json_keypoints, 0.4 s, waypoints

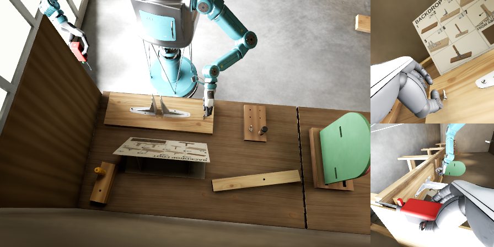R 450 -311 262, 68 14 -72, -18 98 1, 36, tips 15 19 124, 21 70 125, 4 71 125. L 527 377 76, 37 -1 -93, -85 -40 -34, 7, tips 17 -31 106, 18 -63 107, 6 -43 74. Base. Camera 1032 396 1294, -32 -8 -94, -27 96 1
{"right": {"points": [368.1, -327.4, 348.1, 454.8, -338.4, 261.2, 444.5, -283.4, 262.1], "thumb": [15.0, 19.2, 124.5], "index": [20.6, 69.6, 125.1], "middle": [4.2, 70.7, 124.8]}, "left": {"points": [482.3, 378.3, 187.3, 515.4, 371.7, 71.4, 538.5, 382.4, 80.5], "thumb": [17.5, -31.3, 106.4], "index": [17.7, -63.1, 107.4], "middle": [6.4, -43.5, 74.2]}, "base": [0.0, 0.0, 0.000]}

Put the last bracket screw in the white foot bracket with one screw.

{"right": {"points": [367.7, -327.3, 349.0, 453.0, -330.9, 262.2, 445.5, -290.6, 262.8], "thumb": [17.7, 52.3, 114.5], "index": [20.5, 48.3, 118.2], "middle": [4.8, 59.8, 121.6]}, "left": {"points": [460.6, 375.2, 172.8, 516.4, 366.2, 66.1, 532.0, 386.2, 76.1], "thumb": [17.5, -31.2, 106.4], "index": [17.3, -63.0, 107.3], "middle": [6.3, -43.9, 74.2]}}
